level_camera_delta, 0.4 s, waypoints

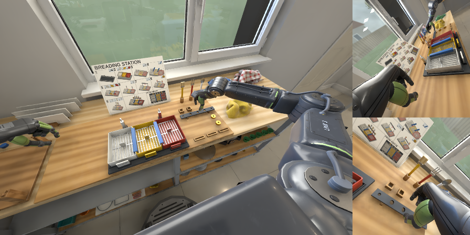R 131 481 519, 1 100 0, -35 0 94, 23, tips 15 20 124, 15 74 125, 6 44 74, -10 40 66, -22 39 60. L -476 389 235, 14 97 21, -55 25 -80, 9, tips 15 -30 125, 16 -64 125, 6 -43 74, -10 -40 66, -21 -39 60. Base. Camera 1371, 0 75 66, 100 0 0

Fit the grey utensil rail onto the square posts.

R508529503500500500499t500500500i501500500m500500501l500500500 L500500500500500500499i500500500m500500499r500500500l500500500 B500500500
